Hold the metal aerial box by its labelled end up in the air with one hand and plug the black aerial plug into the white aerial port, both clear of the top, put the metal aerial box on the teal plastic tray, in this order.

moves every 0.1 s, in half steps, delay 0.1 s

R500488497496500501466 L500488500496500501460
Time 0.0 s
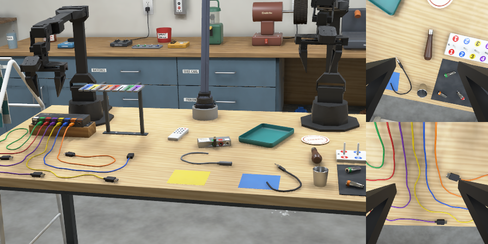C517 R382610680500600502599500484066 L597591646501600502599500484066

R511484495497498497500 L495492494497510503460
R529476490499496490500 L485500484498524504461
R553466483501496480500 L474512470500544506500
R573454475501494472500 L466520458498560507500
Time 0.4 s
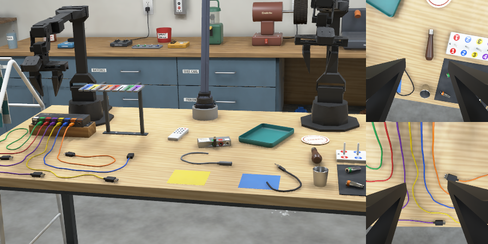C517 R385609679504600503599496485035 L596593645500600503596501474036

R589446472501494466500 L462528451498572507500
R599438470503492462500 L459532448500580508500
R603436472504492461500 L458536446500582508500
R604434473503492459500 L456536445500584511500
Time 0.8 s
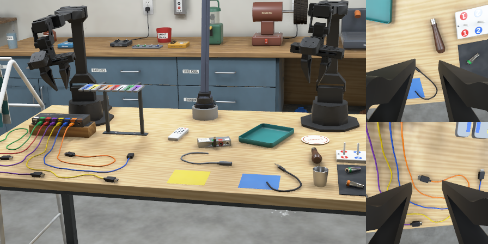C517 R397603676521598507597480487032 L591599638499600506580504441024

R605434478503492459500 L456536448498584513500
R607434479501492458500 L456536448498584513500
R609436482501490458500 L456536451498584513500
R612436488501490458500 L458536452498584513500
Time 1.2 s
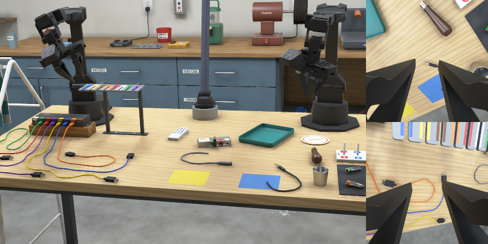C517 R413595673541590511591460489032 L586607631497600509544510410024

R613438492500492456500 L456536453497584514500
R613438495498492458500 L455536455498584516500
R613444498500494456500 L455538455497584517500
R612450505500494456500 L453540456497586517500
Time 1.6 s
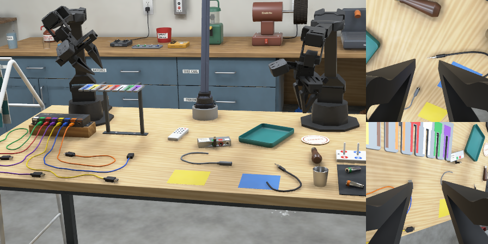C517 R429588671560579515580441491032 L580615624495599513497513401024

R613454509503494456500 L453542459495584518500
R611456513503494456500 L453544462495584518500
R611460516503494456500 L456544465495584518500
R611460516500494456500 L460544466495584521500
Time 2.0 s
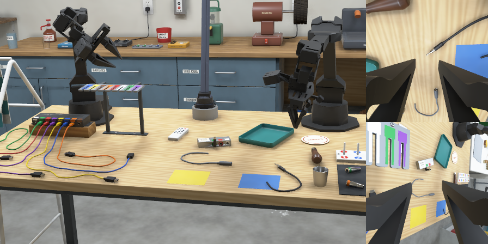C517 R446582672576563518565424493032 L574625618493598516450511414024

R606460516498496458500 L468544469495580521500
R603460516497496459500 L478542471494572520500
R589462515500496465500 L489538480495560518500
R573468514499498470500 L498534489497548514500
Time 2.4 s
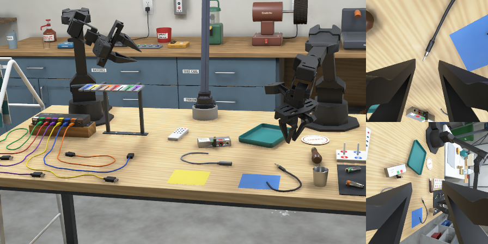C517 R464577674588543520545411493032 L570636614492598520414503448024

R549474511499498479500 L503522492498532510500
R529482508
hold
L503492497
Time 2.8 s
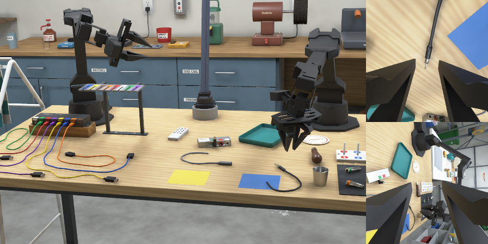C517 R470575675591536521538408493032 L570640613491597522408501461024

hold
hold
L499496496496504501500
L496508493494508500500
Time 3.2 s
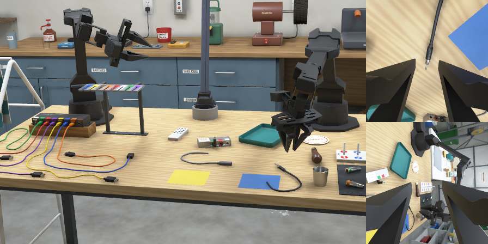C517 R470575675591536521538408493032 L570640614491597522408501461024

L492524488490512498500
L489538486490516498500
L488546487490518498500
L488550490490516498500
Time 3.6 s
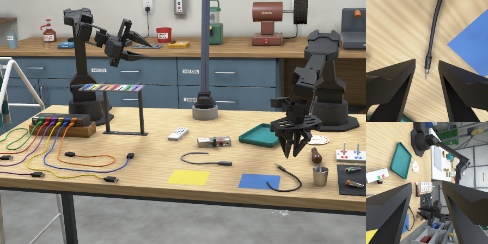C517 R470575675591536521538408493032 L570645612494598519406501466024

L490548493
L490542498
L490534501497504503500
L491522503497504503476
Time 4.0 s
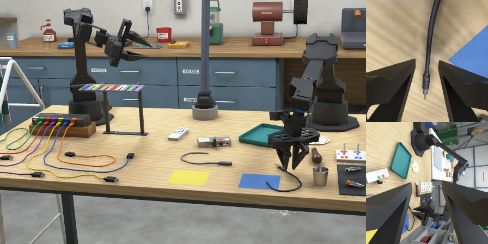C517 R470575675591536521538408493032 L569654611496598517404501470024

R504488504 L491512503
L493502501497502503500
hold
hold
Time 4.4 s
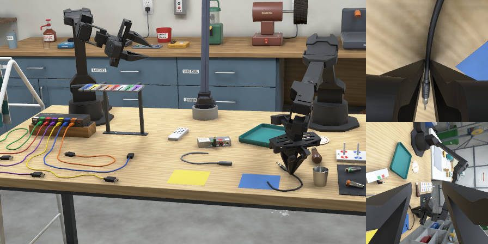C517 R470575675591536521538408493032 L571657612496598518404502471004

hold
L480498497
L479472495493502504500
L478432491489500505500
L478386491
L475342494488496508500
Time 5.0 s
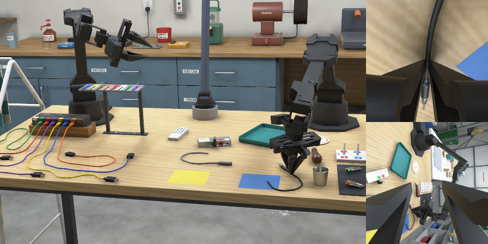C517 R470575675591536521538408493032 L570655612496598518405502470004

L469326508488484508500
L458340528491464508500
R508486509496498496500 L443368548493448507500
R514484515493498496500 L428392557494438508500
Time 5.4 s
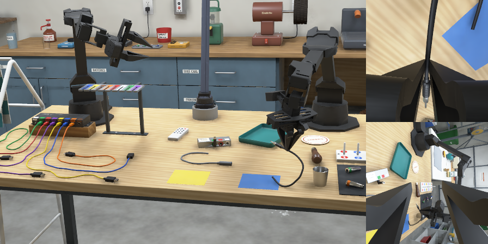C517 R470575675591536521538408493032 L567637614493598516409500458004

R525484521 L423412564494436508500
R535488528492498494500 L426422567495434510500
R543488534 L427424566497432511500
R547490535 L427422566497432511500
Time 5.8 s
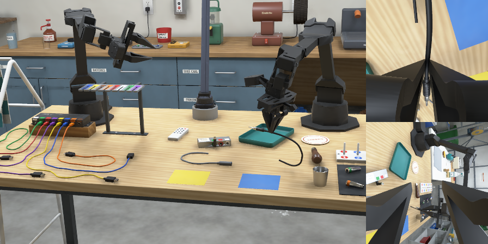C517 R473577676591536521538408493032 L556628624487598512431500427004

R543488531 L427422563498432513500
R533488526493500493500 L429424564500434514500
R521482519 L429426564502434514500
R511478514 L432426564504434516500
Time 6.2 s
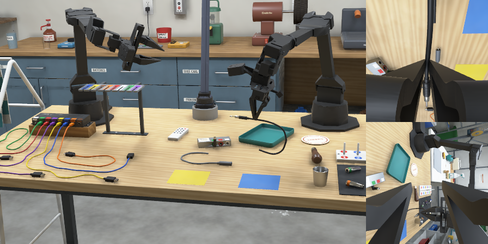C517 R479580679591535521537407494032 L545621634479598508465500406004

L432428564505434514500
L431426567507434516500
R501472513493498496500 L433426569508434517500
L434426567508434517500
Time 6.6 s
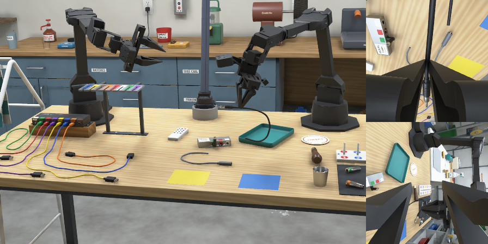C517 R480580679592535520536407494032 L535615643473596504504505400004

L434420565508436520500
L432414562506436521500
L432412562508436523500
L432412562509436524500
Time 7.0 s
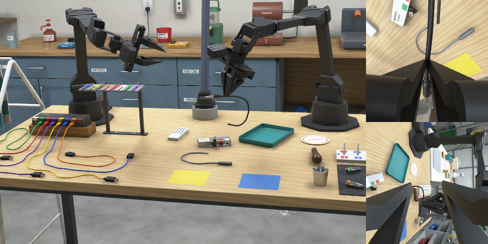C517 R480580679592535520536407494032 L524607654466594499545516412004

L432410562511438526500
L433410563513438526500
L430418563516440526500
L429430564518440525500
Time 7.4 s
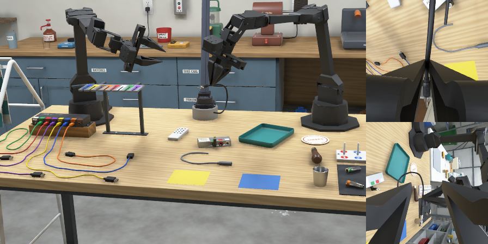C517 R480580679592535520536407494032 L515601662460592495570527433004

L427434563520440525500
L427434563520440525500
L426434561522440526500
L426434561523442525500
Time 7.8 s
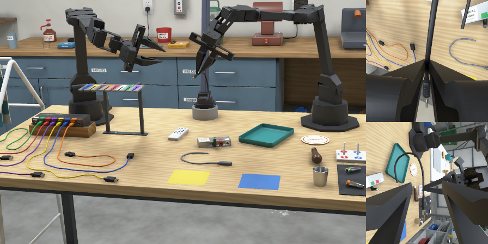C517 R480580679592535520536407494032 L504595672454588492585541466004

L429434562523444525500
L435438559523448525500
L447444552521456522500
L459452541515466519500
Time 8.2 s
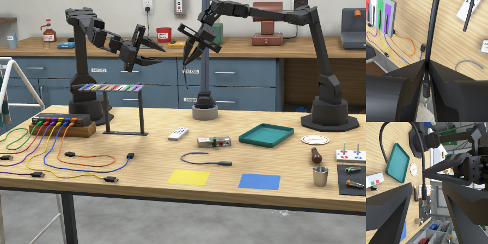C517 R480580679592535520536407494032 L493588683447584488584553505004

L471458527508478514500
L484466515504488510500
hold
hold
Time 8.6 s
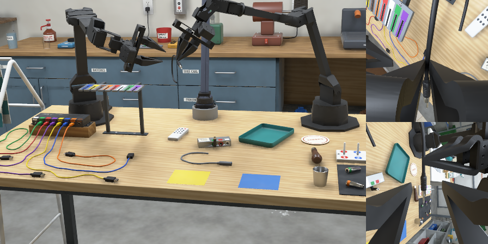C517 R480580679592535521536407494032 L490586686446583487582556516004

hold
R504474510
R514482506499500496500
R528494501503500497500
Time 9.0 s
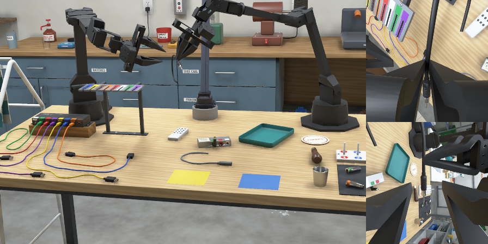C517 R480580679592535520536407494032 L490586686446583487581556516004

R545502501509500497500
R557508502510500499500
R563506509506500497500
R565502513503500497500
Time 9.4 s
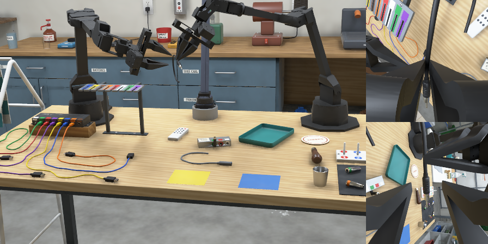C517 R486584679591534522537408488032 L490586686446583487581556516004

R555496514
R542490510499500496468
R525484504
hold
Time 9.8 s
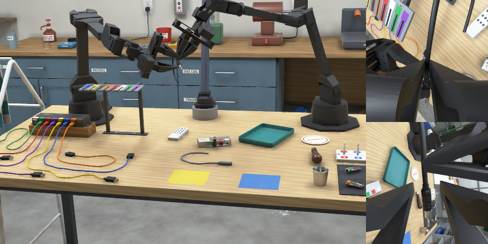C517 R493587681591534523538408486023 L490586686446583487581556516004

R507480499496500496500
R506478500
hold
L499474501498500507520
hold
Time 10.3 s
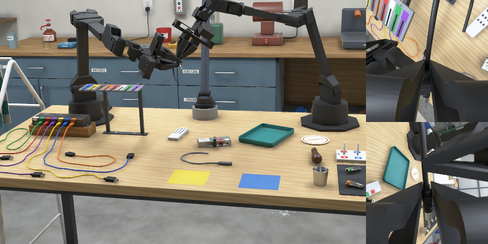C517 R494587681591534523538408486008 L490586686446583487581556516004

hold
hold
L501470501
L517446503500498508500
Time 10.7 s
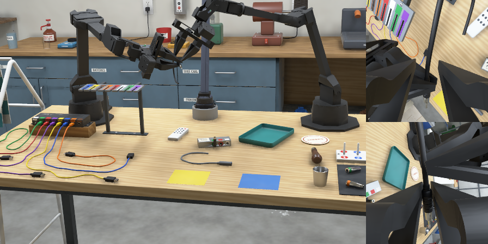C517 R494587681591534523538408486008 L490586686446583487581556516024

L538422505500494508500
L565428508508482503500
R503476503 L586448507517470498534
R495466513490494498500 L590496506526458489500
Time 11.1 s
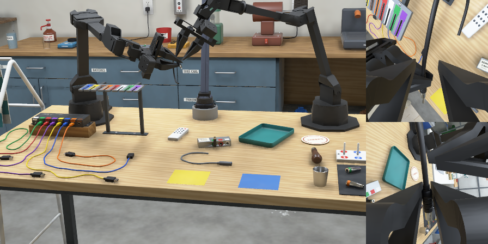C517 R494587681591534523538408486008 L493583687447584487582555519024

R482456525486488502500 L584538498529450484500
R469450537481482509500 L567568492530446480500
R455446545477476513500 L553586486529444478500
R445450549474472513500 L542590480526444478500
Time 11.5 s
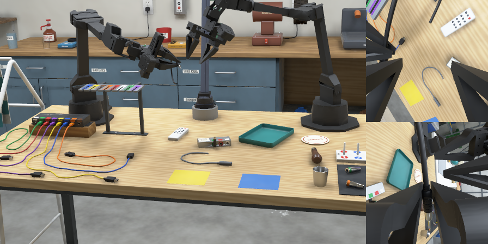C517 R492587683589538527542410490008 L505590688459591489578541547056

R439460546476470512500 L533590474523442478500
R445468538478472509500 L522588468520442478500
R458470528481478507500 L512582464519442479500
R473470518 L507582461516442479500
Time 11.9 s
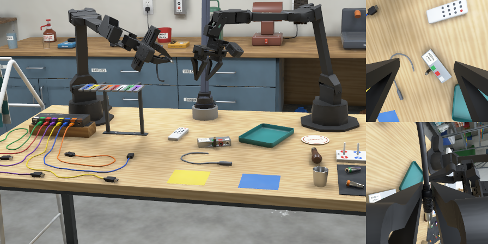C517 R484585691579549537550414505008 L510605685475596492562522575058

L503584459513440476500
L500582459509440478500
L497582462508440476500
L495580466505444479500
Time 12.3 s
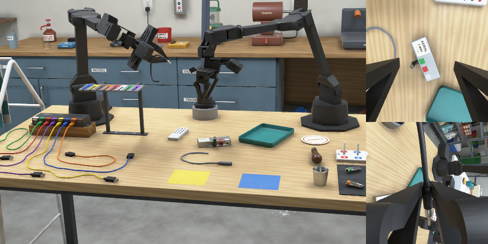C517 R482586693575552540553416510009 L511621680492600495536507593058

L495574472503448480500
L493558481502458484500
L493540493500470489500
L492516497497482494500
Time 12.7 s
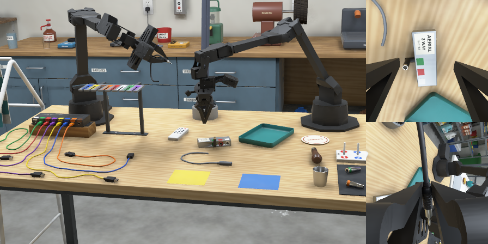C517 R482586693575552540553416510009 L512636676507600499508501600058

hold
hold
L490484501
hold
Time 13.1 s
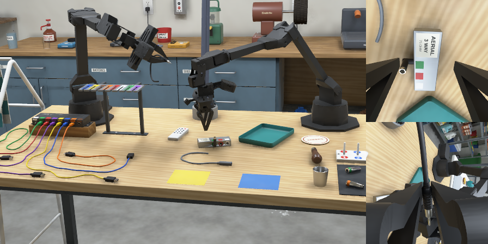C517 R482586693575552540553416510009 L512641676512599499500501600058

hold
L489494502497500503500
L489506502496500501500
L489522502494500497500
L490534504495500494500
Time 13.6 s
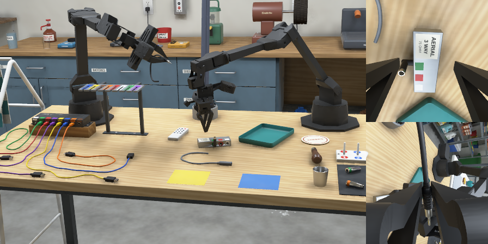C517 R482586693575552540553416510009 L512642676513599499500501600058

L497546506496500493500
L501550504497498494500
L506548500497498497500
L509544497
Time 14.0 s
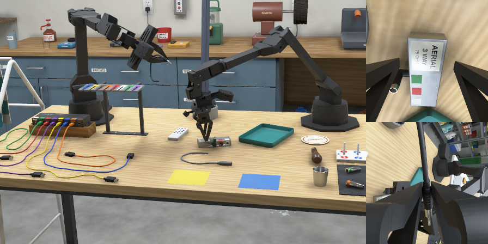C517 R482586693575552540553416510009 L512652676519598498500503600058

L506530495497498500500
L503518492499498501460
L502508493499498501460
L500506494499498501460
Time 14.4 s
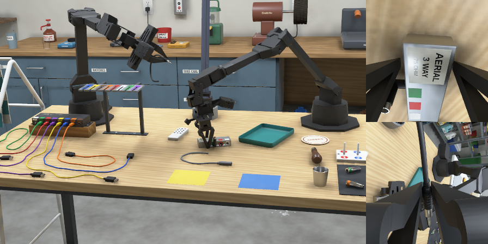C517 R482586693575552540553416510009 L513656676519598497499503600051

L502506496500498500460
L502506496500498500460
hold
L500498494
L497460494498500504500
L493416493498504510500
L489380494501520516500
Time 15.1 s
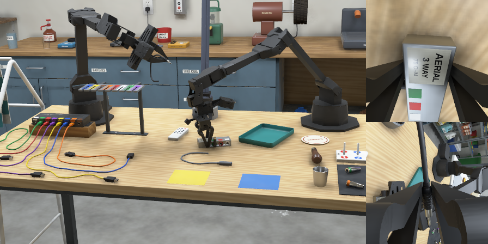C517 R482586693575552540553416510009 L513656676519598497499503600039

L482352492501536524500
L480360491502550528500
L483386494502560528500
L483408494499564528500
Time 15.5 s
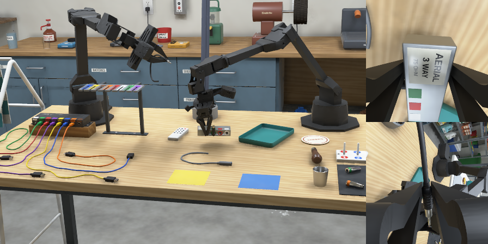C517 R482586693575552540553416510009 L513643676513599497520500598039

L483420494496566528500
L485424492493566528500
L483424491493566528500
L485426490491566528500
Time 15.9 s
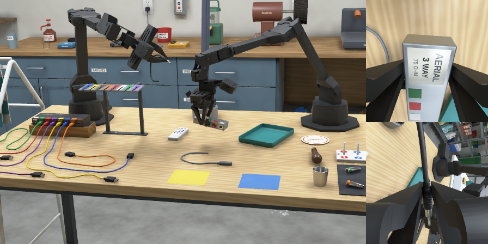C517 R482586693575552540553416510009 L511636676502600496552502585039

L485426490491566528500
L485426490488566528500
L483426491485566528500
L483424491482566528500
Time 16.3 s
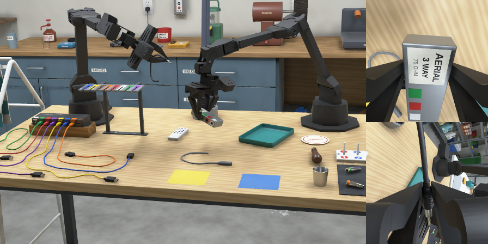C517 R482585693575552540553416510009 L509631676490599495580511559039

R496468504 L485424492479566528500
R497468520495500494500 L485424492478564526500
R497466538497500494500 L485424492475564526500
R497458561 L485424492474564528500
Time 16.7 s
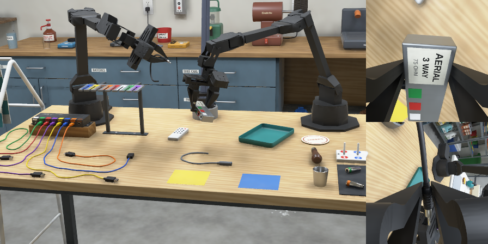C517 R481585693576552540553416511009 L506625675476597493595525519039

R498450579500500494500 L486424494472562526500
R496444592 L487424493470562526500
R489446593 L489424491467560526500
R480468569 L489424491467560526500
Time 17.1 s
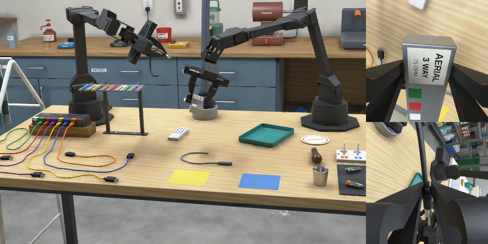C517 R481582702576551540552415509009 L504620675465594492593533484039

R472494537496502493500 L489422491464558526500
R473520492497502494500 L487422493462558524500
R476536454 L486422494461558526500
R485542429 L486422494458556526500
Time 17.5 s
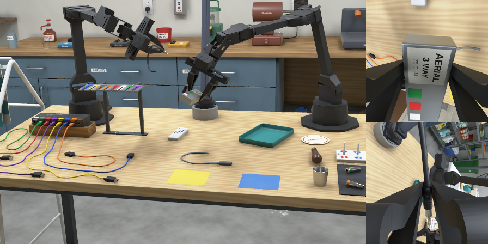C517 R478581709576551540551415510009 L502614674454588491577535447039

R494546421 L489422494458554526500
R505532421499500499500 L490424493457550524500
R512518425 L492426494461544523500
R516506435 L495432494467534520500
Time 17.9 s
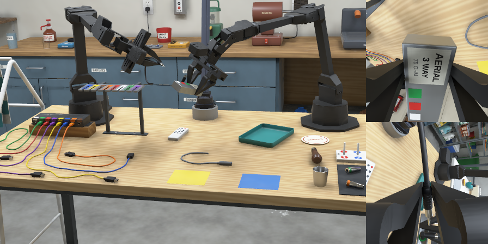C517 R476591697576550540552415508009 L499608674442581490549524416039

R517498451497500497500 L496438496473526518500
R514490468 L499444496481516515500
hold
L503454494
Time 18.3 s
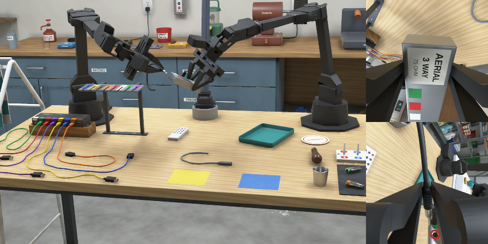C517 R478593691576551541552415508009 L498606674437577489535516408039

hold
hold
R506478495499502499500
R510474490500502500500
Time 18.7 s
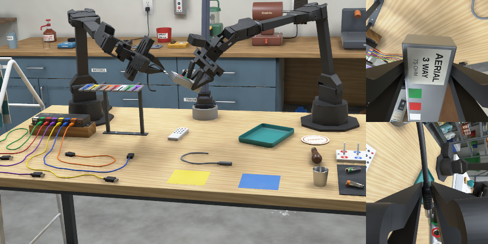C517 R479594690576551541552415508009 L498605674436577489534515407039

R516470485504502502500
R519466482506502503500
R522466479506502503500
R522468477504502502500
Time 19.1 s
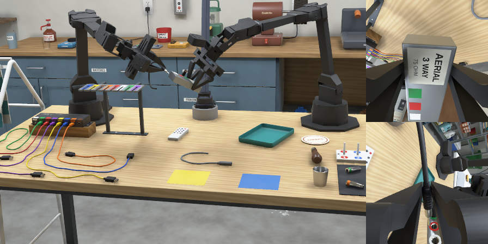C517 R480591687575551541555416503009 L498605674436577489534515407039

R519474479501500499500
R515478483
hold
R510480496
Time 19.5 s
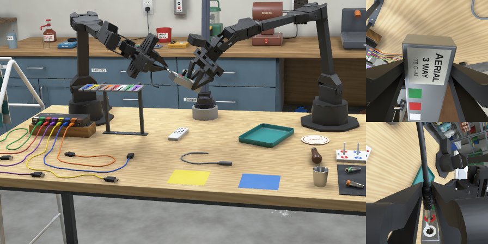C517 R482590684575551542556417501009 L498605674436577489534515407039

hold
hold
R507478502497496494500
R508478500496494493500
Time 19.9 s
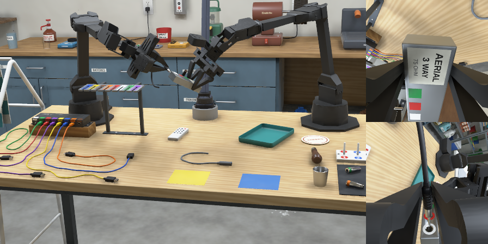C517 R482591683575551542556417501009 L498605674436577489534515407039

R511478495
R514480489497498494500
R515482483
R515484481
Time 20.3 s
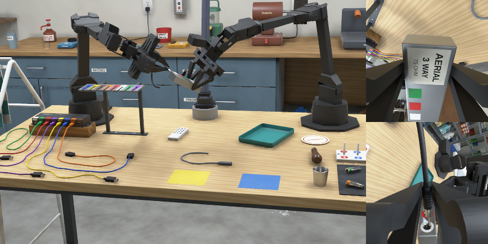C517 R483591682575550544555417501009 L498605674436577489534515407039

R513484485
hold
hold
hold
